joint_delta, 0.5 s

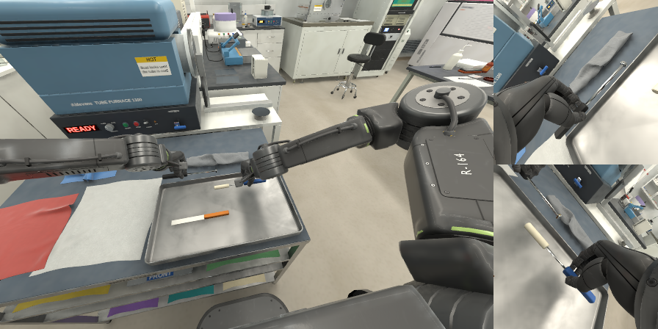R joints 107 38 -121 125 49 -60 90, 475 -86 60, 0 0 -100, 98 21 0, 8, tips 13 27 104, 18 49 105, 4 47 105, -10 44 103, -23 44 92. L joints 112 42 -123 115 59 -52 76, 530 128 86, 0 0 -100, -98 20 0, 8, tips 13 -27 105, 17 -49 106, 4 -47 105, -10 -44 102, -23 -44 92. Torso joints 615. Base. Camera 133 -15 506, 68 -13 -72, -19 -98 0

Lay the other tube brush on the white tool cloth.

R517518497459534534441492t499515495i499491497m499496498r500498499l500501500 L502500501501502499499492t500485495i500510497m499503499r500502500l500500500 T499 B500500500
